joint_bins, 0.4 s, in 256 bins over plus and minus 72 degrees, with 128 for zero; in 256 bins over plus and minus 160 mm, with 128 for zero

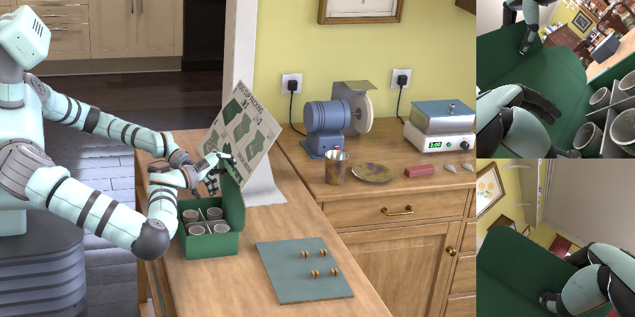R joints 60 42 -70 111 -12 -77 129, 571 -32 236, 82 32 -48, 51 -2 86, 9, tips 13 29 104, 18 51 105, 3 51 104. L joints 41 45 -47 101 61 -27 10, 532 62 102, 33 -41 -85, -54 66 -53, 45, tips 13 -11 104, 18 -68 105, 3 -68 105. Torso joints 288. Base. Camera 110 -1597 1106, 26 85 -46, 96 -27 5

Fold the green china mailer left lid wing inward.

138 135 142 147 187 113 114 138 127 117 129 128 138 128 128 138 129 142 135 120 131 142 125 118 157 128 121 128 128 128 128 128 128 128 128 128 128 128
